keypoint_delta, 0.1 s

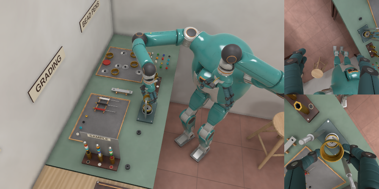R 51 1082 921, 0 100 1, 63 0 -77, 52, tips 0 -35 145, 12 34 146, -12 34 146. L 335 777 679, 0 100 0, -65 0 76, 126, tips 0 75 145, 12 -74 147, -12 -74 147. Base. Camera 1222, 1 75 66, 100 -2 0

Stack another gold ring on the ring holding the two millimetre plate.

R500529500510500488490500512t500512498i500489498m500490498 L500501500
